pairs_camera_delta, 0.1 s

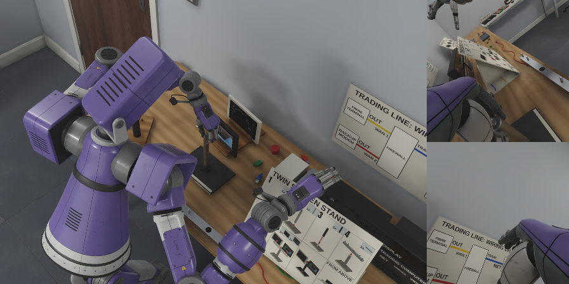R 320 123 1437, 59 -4 81, 61 -63 -48, 96, tips 15 -12 123, 21 106 124, 4 106 125, -12 107 122. L -25 -17 1751, -3 63 77, -69 -58 44, 16, tips 15 -31 124, 24 -63 126, 6 -62 125, -10 -42 59. Base. Camera 2320, 3 -64 -77

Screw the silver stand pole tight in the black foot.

R: position x=+0 y=+0 z=+0 thumb thumb_x=+0 thumb_y=+0 thumb_z=+0 index index_x=+0 index_y=+0 index_z=+0 middle middle_x=+0 middle_y=+0 middle_z=+0 ring ring_x=+0 ring_y=+0 ring_z=+0 | L: position x=+1 y=+1 z=+0 rotation rx=-1.0 ry=+17.3 rz=+21.5 grip=-15 thumb thumb_x=-1 thumb_y=-3 thumb_z=-1 index index_x=+0 index_y=+4 index_z=-1 middle middle_x=+0 middle_y=+1 middle_z=+0 ring ring_x=+0 ring_y=+1 ring_z=+2
